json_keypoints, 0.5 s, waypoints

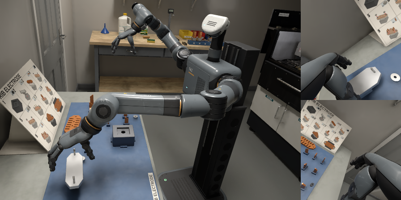R 453 -281 305, 0 0 -100, 95 -31 0, 96, tips 17 -13 122, 29 106 123, 6 107 125, -18 107 121. L 771 335 119, 0 1 -100, -100 7 0, 96, tips 17 13 122, 29 -106 123, 6 -107 125, -18 -107 121. Base. Camera 769 945 650, -34 -82 -45, -94 34 9
{"right": {"points": [452.9, -280.8, 425.1, 397.9, -263.1, 305.0, 508.4, -298.5, 305.3], "thumb": [16.9, -12.7, 121.9], "index": [29.1, 106.0, 123.5], "middle": [5.6, 107.0, 124.6], "ring": [-18.0, 106.8, 121.1]}, "left": {"points": [770.9, 334.2, 239.4, 713.4, 339.2, 119.2, 829.1, 330.9, 119.5], "thumb": [16.9, 12.7, 121.9], "index": [29.1, -106.0, 123.5], "middle": [5.6, -106.9, 124.6], "ring": [-18.0, -107.0, 121.0]}, "base": [0.0, 0.0, 0.000]}

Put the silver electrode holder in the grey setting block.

{"right": {"points": [452.4, -280.9, 425.5, 397.8, -263.8, 305.2, 508.7, -297.6, 305.9]}, "left": {"points": [769.7, 333.9, 196.1, 712.4, 338.7, 75.8, 828.1, 330.5, 76.4]}, "base": [-0.1, 0.0, -0.001]}
